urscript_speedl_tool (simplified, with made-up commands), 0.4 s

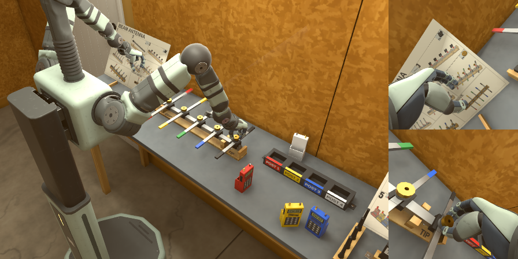R 157 937 1050, 0 100 1, 80 -1 60, 19, tips 13 22 104, 21 55 105, 5 53 105, -8 36 48. L -296 864 1499, -1 100 -1, -68 -1 -74, 37, tips 13 -14 104, 20 -64 106, 5 -64 105, -9 -34 56. Base. Camera 1031, -1 65 76, 100 2 0

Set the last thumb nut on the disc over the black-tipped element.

right: speedl(in_tool([0.001, -0.007, 0.000, 0.00, -0.01, 1.79]), a=5)
right: rq_move(240)
right: set_thumb([-0.001, -0.002, 0.001])
right: set_index([0.000, 0.000, 0.000])
right: set_middle([0.000, 0.000, 0.000])
right: set_ring([0.000, 0.000, 0.003])
left: speedl(in_tool([-0.001, -0.001, 0.001, 0.00, 0.00, 0.00]), a=5)
left: rq_move(140)
left: set_thumb([0.000, 0.000, 0.000])
left: set_index([0.000, 0.000, 0.000])
left: set_middle([0.000, 0.000, 0.000])
left: set_ring([0.000, 0.000, 0.000])
set_base([0.000, 0.000, 0.000])
